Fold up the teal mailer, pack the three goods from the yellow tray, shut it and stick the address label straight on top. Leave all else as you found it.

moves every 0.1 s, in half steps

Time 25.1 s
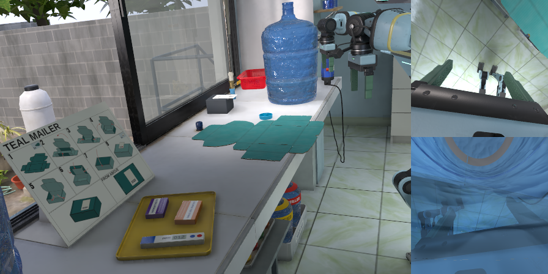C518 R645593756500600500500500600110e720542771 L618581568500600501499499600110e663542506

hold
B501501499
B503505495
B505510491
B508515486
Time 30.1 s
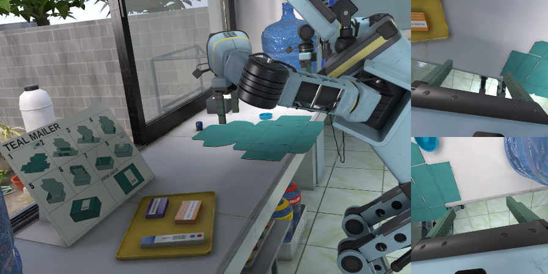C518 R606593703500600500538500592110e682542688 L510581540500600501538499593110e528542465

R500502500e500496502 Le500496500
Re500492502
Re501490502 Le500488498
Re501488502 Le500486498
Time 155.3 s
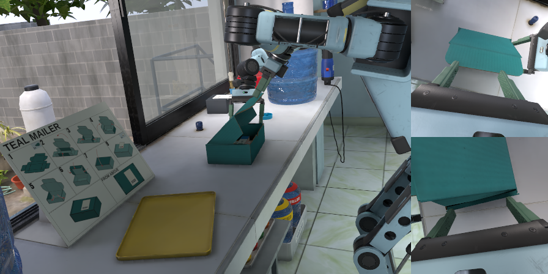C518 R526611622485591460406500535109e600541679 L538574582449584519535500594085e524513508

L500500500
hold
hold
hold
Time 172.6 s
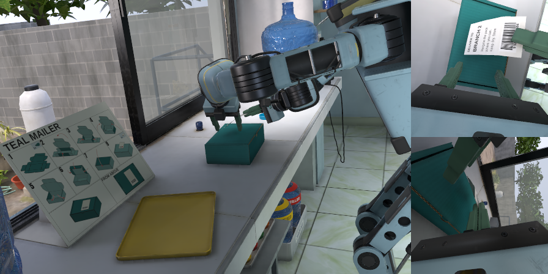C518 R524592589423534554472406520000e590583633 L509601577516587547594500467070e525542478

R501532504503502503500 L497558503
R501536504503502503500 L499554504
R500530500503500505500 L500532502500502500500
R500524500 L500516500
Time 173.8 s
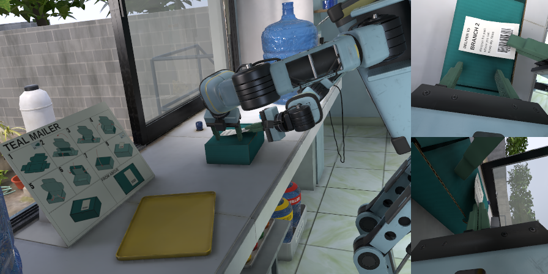C518 R525607590421524557480403514000e595589631 L509610578515586548594502466070e525547480

hold
hold
hold
hold
hold
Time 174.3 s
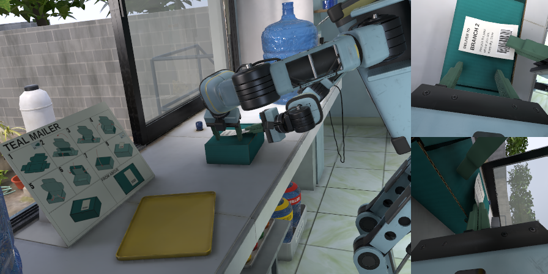C518 R524607590421524557480403514000e595589631 L509610578515586548594502466070e525547480

R498500501
hold
hold
R498498501500500500510
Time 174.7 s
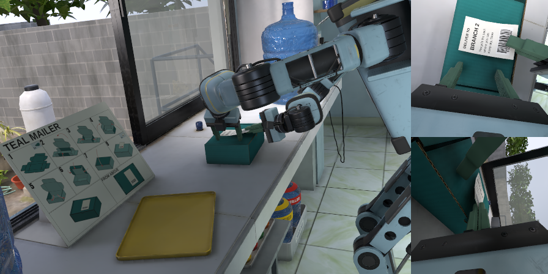C518 R524607590421524557480403514001e595589631 L509610578515586548594502466070e525547480

R498494501500500500512 L502512500
R498494501
R500494500
R513496497
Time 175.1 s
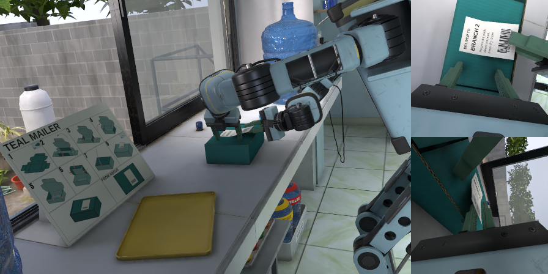C518 R525605590421524557480403514012e595589631 L509610578516586548594502466069e525547480

R525498492e520520495
R530500489e531530489
R527498492500498500488e532528493
R504480499494488490500e528520513
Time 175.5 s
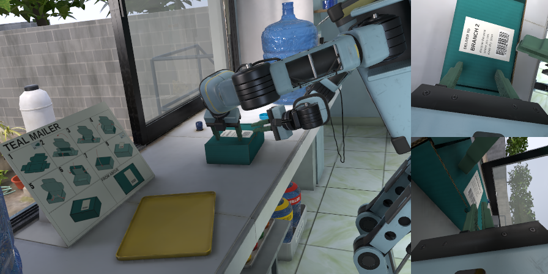C518 R531605588421526555478403514002e600594630 L509610578516586548594502466070e525547480

R477464509488478481500e515504532
R448474518489476479500
R426496525490480481500
R415510529492482482500
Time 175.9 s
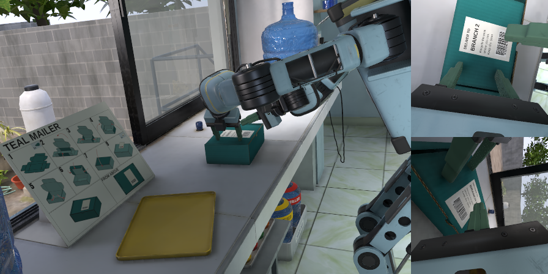C518 R518601592418543539461410518000e601592637 L509610578516587548594502466070e525547480

R412514530492484484500
R423518529493486486500
R437522522495488488500
R460530513496494493500
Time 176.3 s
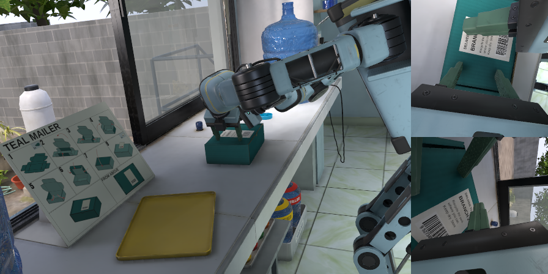C518 R504604597420552530451414517000e597587641 L509610578516586548594502466070e525547480

R484534506
R516526494e509506504
R543510486
R554506480
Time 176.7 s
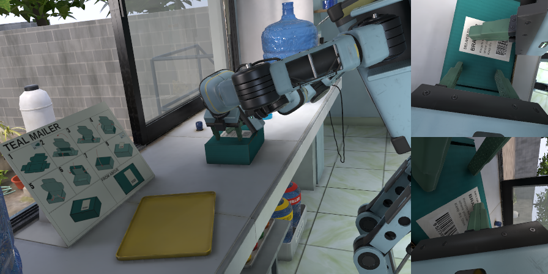C518 R508609596420552529451415518000e599588641 L509610578516586548594502466070e525547480

R556506481
R554506482500500498500
R556506481
R556506481
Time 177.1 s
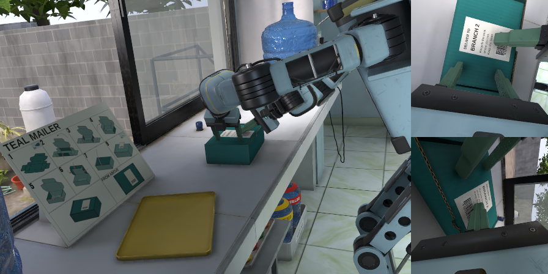C518 R520609592420552529451415517000e604592642 L509610578516586548594502466070e525547480

R552506482
R531504489
R511504497
hold
hold
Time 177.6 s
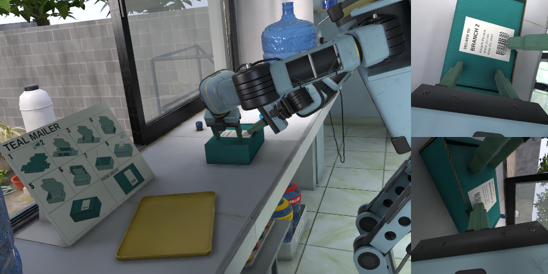C518 R526609590420553529450415517000e606595641 L509610578516586548594502466069e525547480

R508464508500500500510e489488510 L503474488497500497500
R518428519500500500524e485480521 L504440474494500499500
R519420542 L505422454492500500500
R518432562500500500526 L508434432489500502500
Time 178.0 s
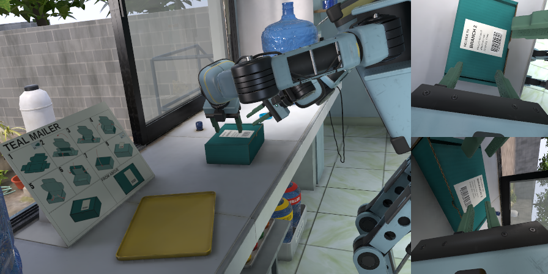C518 R529598594420553528450415517024e605592646 L510600572516588544594500466070e526541475

R516440578 L509440422487500503500
R516444586500500500529 L510444418487500503500
R518446589 L508444417487500503500e524460442
R516448580 L509448422487500503500e525462448
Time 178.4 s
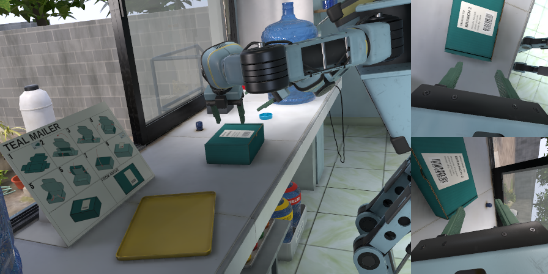C518 R533585612420553528450415518067e610586661 L511587554513592536594500467070e530533461

R509468549 L506466450491500502500
R502490517
hold
hold
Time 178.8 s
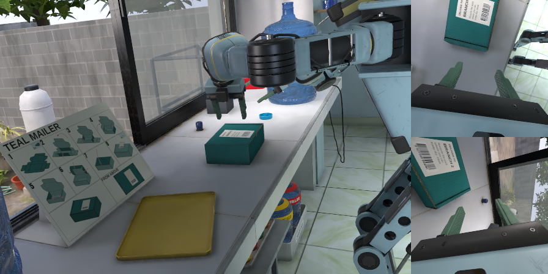C518 R534581618420553528450415518067e613583666 L512583548512594533594500467070e532530457

hold
hold
hold
R502502499
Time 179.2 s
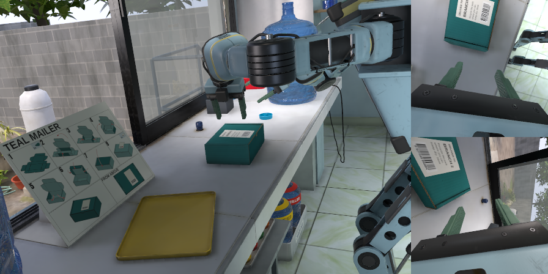C518 R534581618420553528450415518067e613583665 L512583548512594533594500467070e532530457

hold
hold
hold
hold
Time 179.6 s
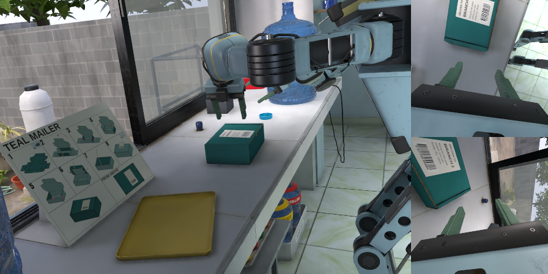C518 R535581618420553528450415518067e613583665 L512583548512594533594500467070e532530457

hold
hold
hold
hold
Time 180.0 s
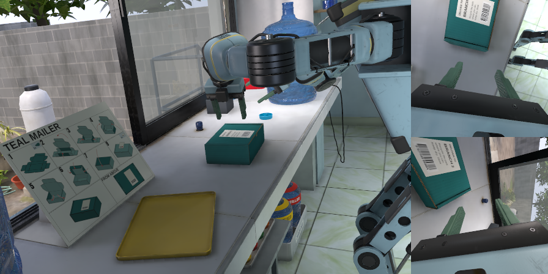C518 R535581618420553528450415518067e613583665 L512583548512594533594500467070e532530457

done
